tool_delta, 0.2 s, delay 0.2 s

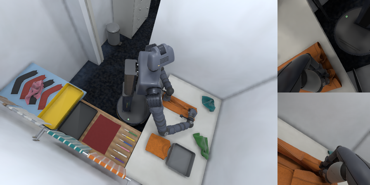R 719 1269 336, 24 85 46, 49 -52 70, 0, tips 14 41 124, 22 50 126, 3 48 126, -13 47 122, -28 49 109. L 454 1268 492, 29 78 56, 17 -62 77, 0, tips 15 -36 124, 21 -50 125, 3 -47 125, -13 -47 122, -27 -49 109. Base. Camera 2085, 11 92 38, 99 -12 0

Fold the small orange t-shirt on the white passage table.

R499497503499500500500t508544472i496473485m503486492r500501500l500501500 L501497501499500500500t507455472i497526485m502512492r500500500l500499500 B500500500
